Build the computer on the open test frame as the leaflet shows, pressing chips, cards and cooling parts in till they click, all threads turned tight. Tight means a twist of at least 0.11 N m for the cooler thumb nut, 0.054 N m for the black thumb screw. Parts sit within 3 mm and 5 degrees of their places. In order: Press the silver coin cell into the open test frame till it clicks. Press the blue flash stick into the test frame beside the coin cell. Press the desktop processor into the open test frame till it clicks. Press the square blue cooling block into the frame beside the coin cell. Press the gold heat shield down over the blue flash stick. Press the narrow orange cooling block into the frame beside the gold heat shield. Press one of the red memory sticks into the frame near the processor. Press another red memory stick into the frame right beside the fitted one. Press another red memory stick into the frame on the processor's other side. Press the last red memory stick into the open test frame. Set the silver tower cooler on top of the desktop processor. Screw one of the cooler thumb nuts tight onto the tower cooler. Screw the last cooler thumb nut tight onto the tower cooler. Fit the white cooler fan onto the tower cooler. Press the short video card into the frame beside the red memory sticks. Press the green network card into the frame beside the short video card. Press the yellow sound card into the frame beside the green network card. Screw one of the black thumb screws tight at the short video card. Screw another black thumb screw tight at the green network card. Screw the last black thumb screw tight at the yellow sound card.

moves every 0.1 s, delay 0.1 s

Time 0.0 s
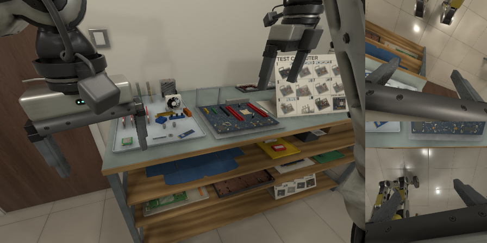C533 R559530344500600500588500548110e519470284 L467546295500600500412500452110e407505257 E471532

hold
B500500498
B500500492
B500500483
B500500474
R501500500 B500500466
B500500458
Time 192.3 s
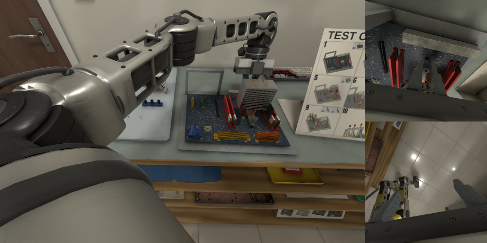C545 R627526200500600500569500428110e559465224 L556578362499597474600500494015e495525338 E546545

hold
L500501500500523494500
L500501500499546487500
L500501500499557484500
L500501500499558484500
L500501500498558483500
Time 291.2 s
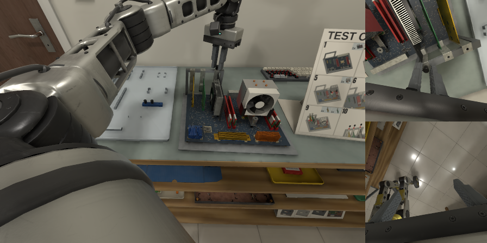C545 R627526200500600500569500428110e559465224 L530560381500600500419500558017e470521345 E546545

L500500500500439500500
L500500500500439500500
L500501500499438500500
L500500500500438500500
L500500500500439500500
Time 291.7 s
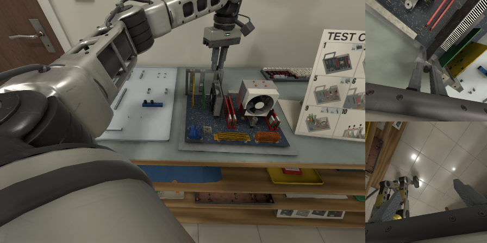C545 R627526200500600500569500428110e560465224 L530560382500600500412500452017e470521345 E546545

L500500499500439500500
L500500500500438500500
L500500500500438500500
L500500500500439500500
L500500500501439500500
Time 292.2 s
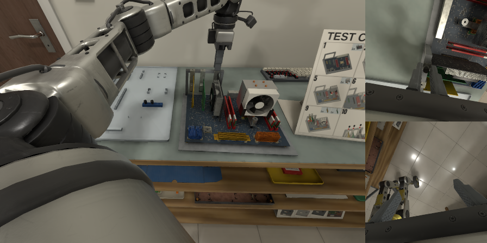C545 R627526200500600500569500428110e559465224 L530560381500600500494499400017e470522345 E546545

L500500500501438500500
L500500500500438500500
L500500500500438500500e501497500
L500500500500439500500
L500500500500439500500
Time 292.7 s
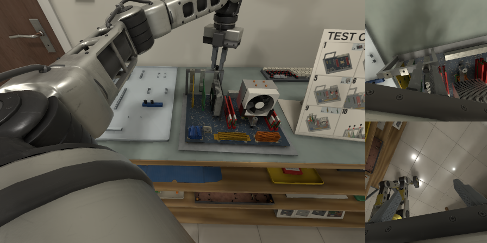C545 R627526200500600500569500428110e559465224 L530560381500600500592500461017e470521345 E546545

L500500500500438500500
L500500500500438500500
L500500500500439500500
L500500500500439500500
L500500500500438500500
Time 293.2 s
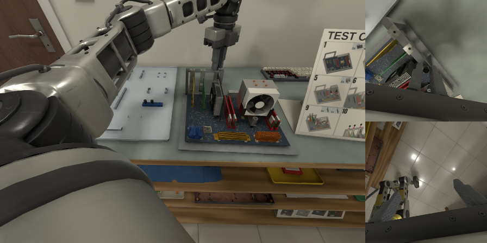C545 R627526200500600500569500428110e559465224 L530560381500600500575500566017e470521345 E546545

L500500500500438500500
L500500500500439500500
L500500500500443500491
L500500500500463500500
hold
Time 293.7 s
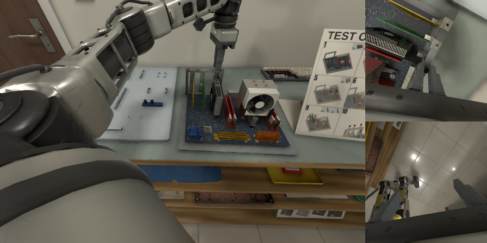C545 R627526200500600500569500428110e559465224 L530560381500600500486500599011e470522345 E546545

L500500500500498500500
hold
hold
L500500500500525500500
L500500500500550500500
L500500500500561500500
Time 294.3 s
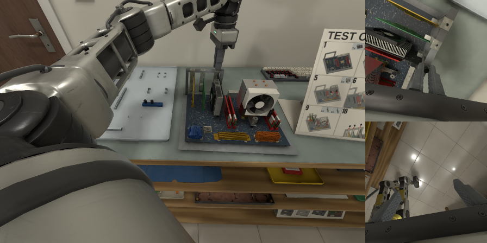C545 R627526200500600500569500428110e559465224 L530560381500600500498500600011e470522345 E546545

L500500500500561500500
L500500500500561500500e500496500
L500500500500561500500
L500500500500562500500
L500500500500562500500
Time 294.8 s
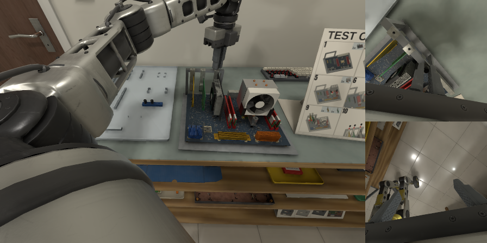C545 R627526200500600500569500428110e559465224 L530560381500600500589500546011e470521345 E546545

L500500500500562500500
L500500500500561500500
L500500500500561500500
L500500500500562500500
L500500500500562500500
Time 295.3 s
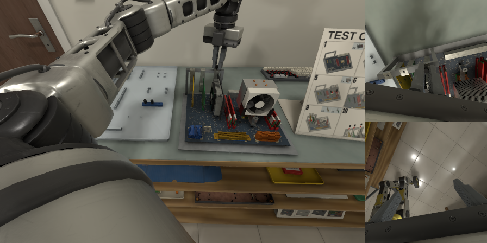C545 R627525200500600500569500428110e559465224 L530560381500600500580500440011e470521345 E546545

L500500500500562500500
L500500500500561500500
L500500500500561500500
L500500500500562500500
L500500500500562500500
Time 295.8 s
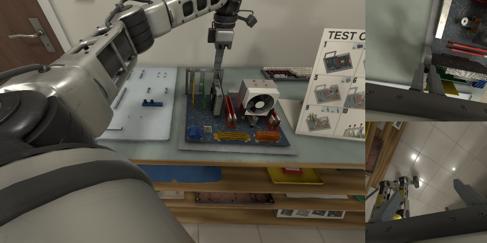C545 R627525200500600500569500428110e559465224 L530560381500600500481500402011e470521345 E546545

L500500500500562500500
L500500500500561500500
L500500500500561500500
L500500500500562500500
L500500500500562500500
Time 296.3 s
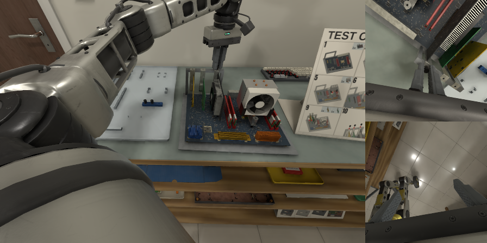C545 R627525200500600500569500428110e559465224 L530560381500600500403500475011e470521345 E546545

L500500500500561500500
L500500500500561500500e499496500
L500500500500558500510
L500500500500537500506
L500500500500514500500
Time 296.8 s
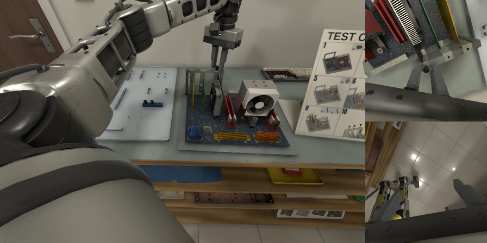C545 R627526200500600500569500428110e559465224 L530560381500600500431500573021e470521345 E546545

hold
hold
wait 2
L500500500500475500500
L500500500500450500500
L500501500500439500500
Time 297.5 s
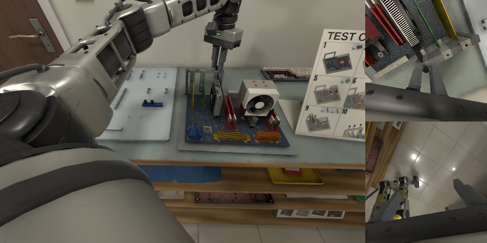C545 R627526200500600500569500428110e559465224 L530560381500600500426500567017e470521345 E546545

L500501500500439500500
L500500500500439500500
L500500500500438500500
L500500500500438500500
L500500500500439500500
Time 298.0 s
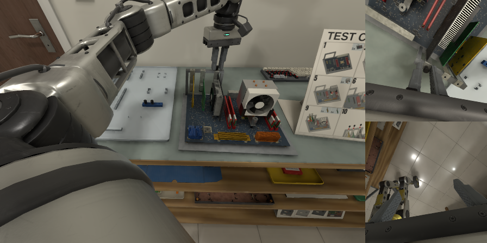C545 R627526200500600500569500428110e559465224 L530560381500600500407500463017e470521345 E546545

L500500500500439500500
L500500500500438500500
L500500500500438500500
L500500500500439500500
L500500500500439500500e497497499
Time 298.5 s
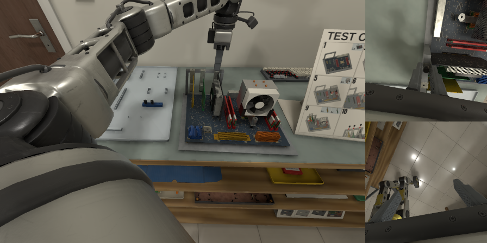C545 R627526200500600500569500428110e559465224 L530560381500600500494500400017e470522345 E546545

L500500500500438500500
L500500500501438500500
L500500500500439500500
L500500500500439500500
L500500500500438500500
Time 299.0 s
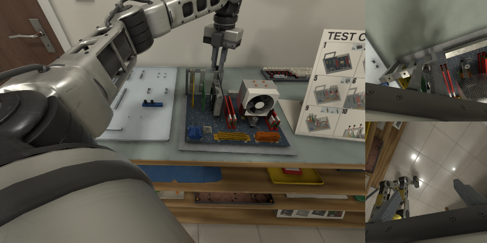C545 R627526200500600500569500428110e559465224 L530560381500600500581500441017e470521345 E546545

L500500500500438500500
L500500500500438500500
L500500500500439500500
L500500500500439500500
L500500500500438500500
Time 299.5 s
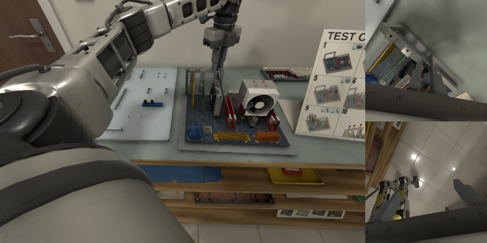C545 R627526200500600500569500428110e559465224 L530560381500600500582500557017e470522345 E546545

L500500500500438500500
L500500500500439500500
L500500500500443500483
L500500500500463500500
hold
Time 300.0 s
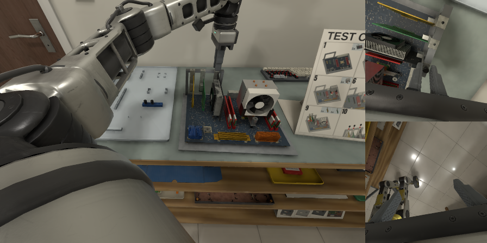C545 R627526200500600500569500428110e559465224 L530560381500600500486500599011e470522345 E546545

L500500500500498500500
hold
L500500500500500500500
hold
hold
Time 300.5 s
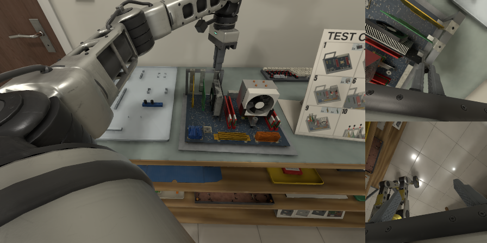C545 R627526200500600500569500428110e559465224 L530560381500600500474500596010e470522345 E546545

L500500500500524500500
L500500500500549500500
L500500500500559500500
L500500500500560500500
L500500500500560500500
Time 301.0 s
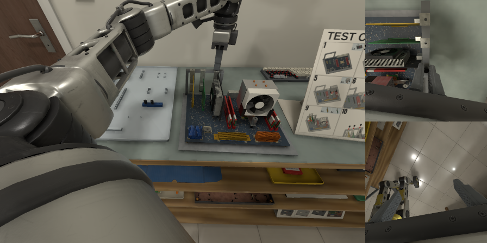C545 R627526200500600500569500428110e559465224 L530560381500600500539500592010e470522345 E546545

L500500500500560500500e500496500
L500500500500560500500
L500500500500560500500
L500500500500560500500
L500500500500560500500
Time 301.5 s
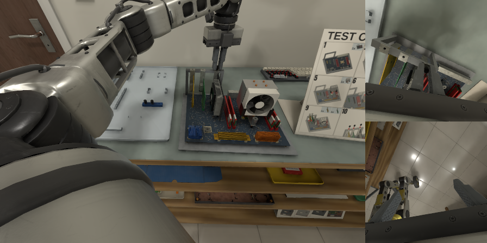C545 R627526200500600500569500428110e559465224 L530560381500600500600500508010e470521345 E546545

L500500500500560500500
L500500500500560500500
L500500500500560500500
L500500500500560500500
L500500500500560500500
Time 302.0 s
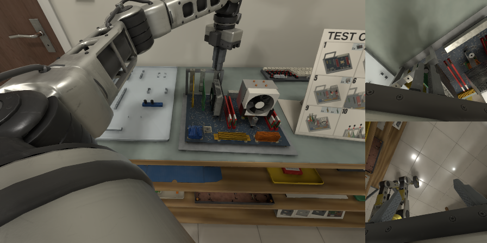C545 R627526200500600500569500428110e559465224 L530560381500600500552500415010e470521345 E546545

L500500500500560500500
L500500500500560500500
L500500500500560500500
L500500500500560500500
L500500500500561500500
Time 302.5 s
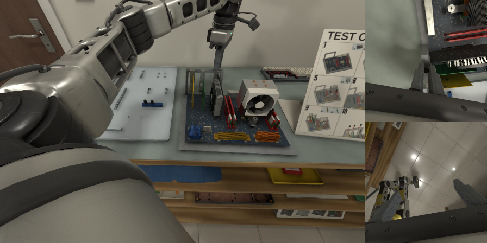C545 R627526200500600500569500428110e559465224 L530560381500600500449500414011e470521345 E546545

L500500500500561500500
L500500500500560500500
L500500500500561500500
L500500500500557500500
L500500500500536500500
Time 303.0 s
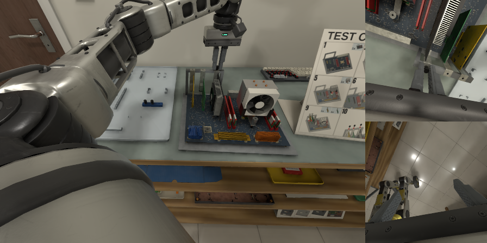C545 R627526200500600500569500428110e559465224 L530560381500600500400500495011e470522345 E546545

L500500500500514500500
hold
hold
L500500500500500500510
hold
